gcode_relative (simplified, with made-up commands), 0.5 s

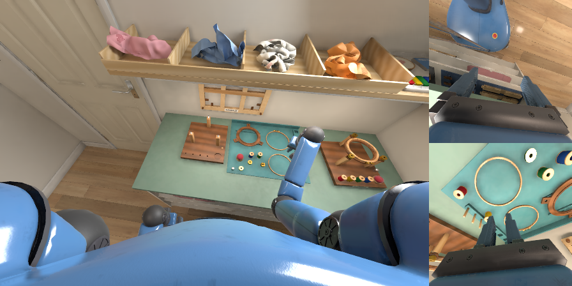R 499 -435 972, 22 -13 -97, 52 85 1, 24. L 161 212 877, 0 0 -100, 0 100 0, 94. Base. Camera 100 0 1665, 55 0 -84, 0 -100 0

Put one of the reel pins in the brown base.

T1 G91 G1 X-29.9 Y-96.0 Z-37.4 A1.7 B3.1 C-5.5 S24.3
